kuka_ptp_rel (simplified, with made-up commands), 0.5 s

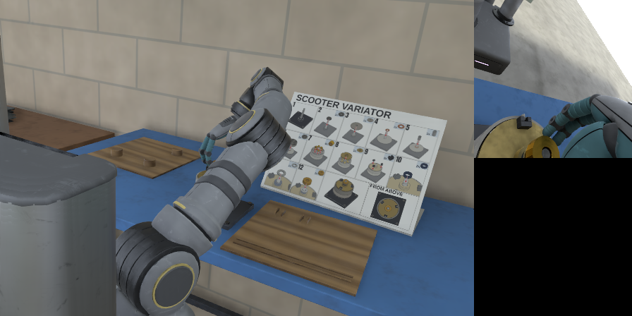R joints 22 51 64 55 -9 107 -105, 470 122 128, 0 0 -100, -74 68 0, 36, tips 13 15 104, 20 63 105, 5 64 105. Torso joints 443. Base. Camera -340 -296 456, 86 40 -32, 45 -89 9

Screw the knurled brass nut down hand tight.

GRIP(14.8)
SET_thumb({thumb_x 0.1, thumb_y 7.9, thumb_z -0.7})
SET_index({index_x -0.9, index_y -4.3, index_z 0.2})
SET_middle({middle_x 0.0, middle_y -6.2, middle_z -0.6})
